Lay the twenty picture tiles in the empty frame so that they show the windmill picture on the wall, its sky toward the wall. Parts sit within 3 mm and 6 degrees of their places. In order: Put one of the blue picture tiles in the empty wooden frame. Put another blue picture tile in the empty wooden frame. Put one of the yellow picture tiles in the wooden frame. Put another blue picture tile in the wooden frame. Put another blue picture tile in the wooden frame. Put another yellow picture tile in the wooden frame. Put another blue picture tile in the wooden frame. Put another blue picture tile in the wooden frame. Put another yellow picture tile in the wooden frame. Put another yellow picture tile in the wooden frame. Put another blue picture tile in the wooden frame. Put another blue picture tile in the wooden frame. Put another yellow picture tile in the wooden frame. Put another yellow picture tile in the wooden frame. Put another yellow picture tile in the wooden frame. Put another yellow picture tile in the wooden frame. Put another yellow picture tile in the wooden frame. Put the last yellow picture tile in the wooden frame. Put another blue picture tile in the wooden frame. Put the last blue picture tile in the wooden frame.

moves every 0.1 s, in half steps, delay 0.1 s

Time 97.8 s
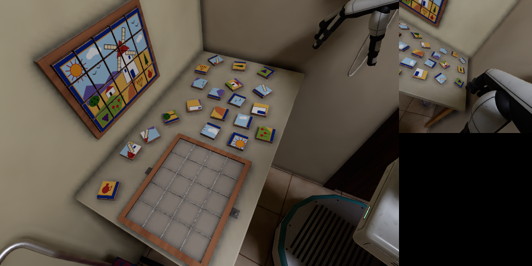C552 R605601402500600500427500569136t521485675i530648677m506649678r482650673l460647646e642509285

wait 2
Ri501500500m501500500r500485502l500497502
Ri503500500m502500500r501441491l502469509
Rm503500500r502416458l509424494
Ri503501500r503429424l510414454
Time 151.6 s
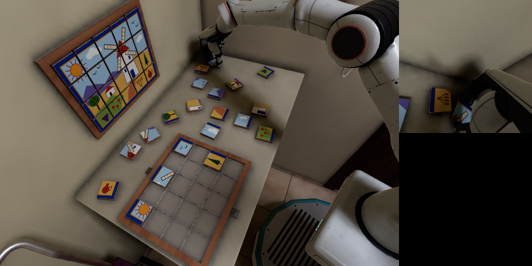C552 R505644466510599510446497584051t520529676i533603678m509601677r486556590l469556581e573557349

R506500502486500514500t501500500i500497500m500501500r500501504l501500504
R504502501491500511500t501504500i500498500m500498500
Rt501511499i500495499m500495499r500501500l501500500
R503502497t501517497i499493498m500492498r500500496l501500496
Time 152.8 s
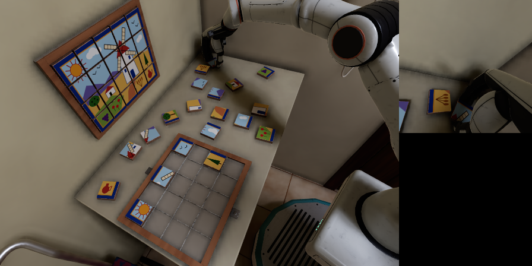C552 R505644465500600500446500584050t521531676i533601678m509602677r486558583l470558575e576559352

R501470498
R500460497
R499464486500498500500r500502499l500501499
R493470471500496500500
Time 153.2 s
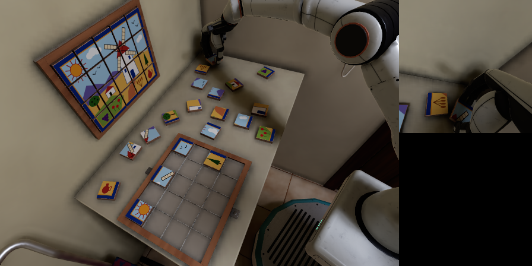C552 R505638465500600500446500584050t521531676i533601678m509602677r486559581l469559573e576558351

R488474449500494500500
R483478429501492498500r499502499
R479486412500492500500
R475492401498490499500
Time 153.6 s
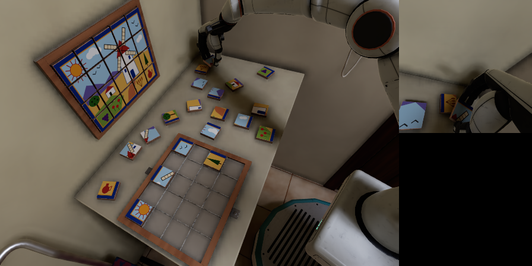C552 R501634453500600501442499581050t521531676i533601678m509602677r486561580l469560572e578549344

R475498399498488499500
R475500399498488499500
R475498399497490500500
R476498400497490500500
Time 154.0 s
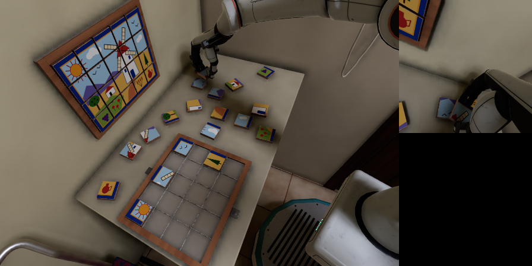C552 R496634434500600501436499577050t521531676i533601678m509602677r485561579l469560572e579538332

R475498399498488499500
R475498399498488499500
R476498400497488500500
R476498400497488500500
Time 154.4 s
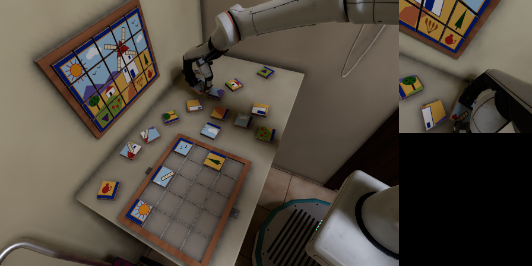C552 R489633409500600501429499571050t521531676i533601678m509602677r485561579l469560572e581532320

R476498400497490500500
R475498401498488499500
R475498399498488499500
R476498400497488500500
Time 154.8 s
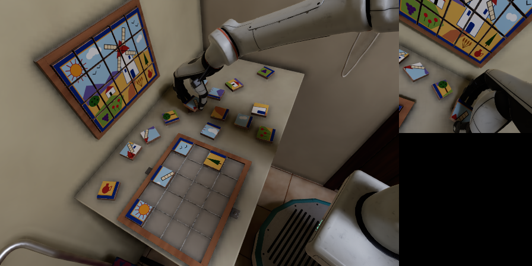C552 R483634388500600501423499564050t521531676i533601678m509602677r485561579l469560572e584527311

R476498400497488500500
R475498399497490500500
R475498399497490500500
R476498400497488500500
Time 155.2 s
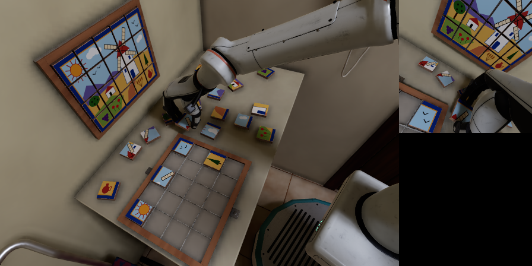C552 R477634366500600501419500558049t521531676i533601678m509602677r485561579l469560572e586525303

R475498399498488499500
R476500400498488499500
R480504411499490502500
R486510429499492502500
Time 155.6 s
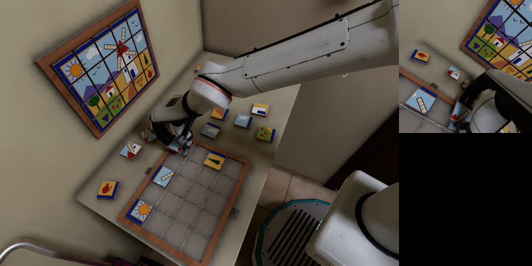C552 R471634344501600501414500551049t521531676i533601678m509602677r485561579l469560572e587523298

R490510450497494500500
R493508471497496500500
R497504487
hold
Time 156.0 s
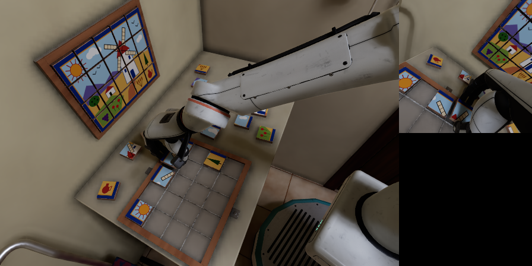C552 R468636335500600501412500547049t521531676i533601678m509602677r485561579l469560572e586523295

R503496500
R504496501
R504498501
R505508504503500505500
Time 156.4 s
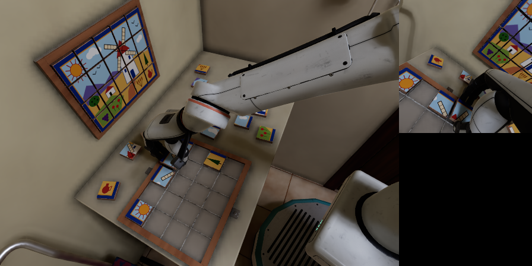C552 R468636334500600500412500547049t521531676i533601678m509602677r485561579l469560572e586523295

R506518502505500512500t501513498i500494499m499494499
R507518498504500511500t500504500i500498500m500498500
R505512497502500507500t500499500i500501500m500501500
R504506498t500499500i500501500
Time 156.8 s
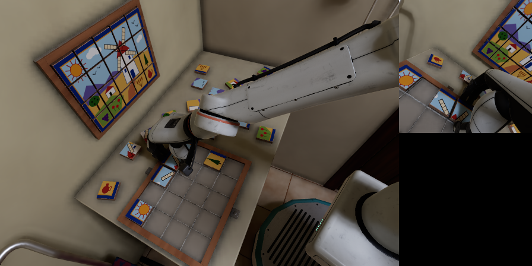C552 R468640335494600503412493547051t521530677i534602678m509602678r485561579l469560572e587523295

Rt500499500i500502500m500502500
Rt500498500i500503500m500502500
Rm500503500
Rt500498500i500502500m500502500r500497504l501498504
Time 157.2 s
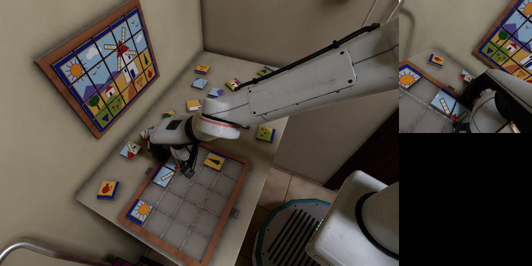C552 R468640334493600504412492547055t521528677i534605678m509605678r485561579l469560572e587523295

Ri500501500r500498504l500498504
Rr500497509l501497508
Rr501500506l500499505
Rr500499504l501500505
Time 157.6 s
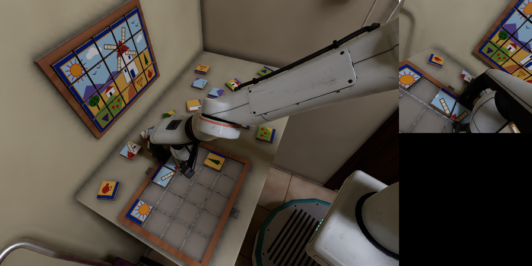C552 R468640334493600504412492547058t521527677i534606678m509606678r486559585l469557577e587523295

R503500503r500500503l501500502
Rl501500502
R504498501r500500503l500500502
Rr500500503l500500502
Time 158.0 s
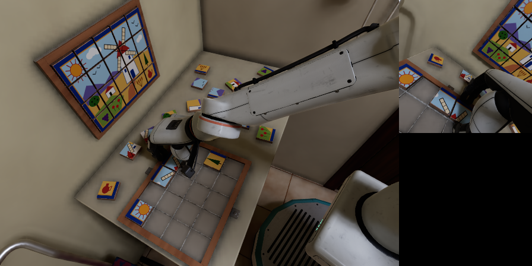C552 R468641335493600504412492547058t521526677i534606678m509606678r486558590l469557582e587523295

hold
R502488501500500497500t500496500i500504500m500504500r500499502l501499501
R500472503498500496500l501499501
R498464509495502493500m500504500
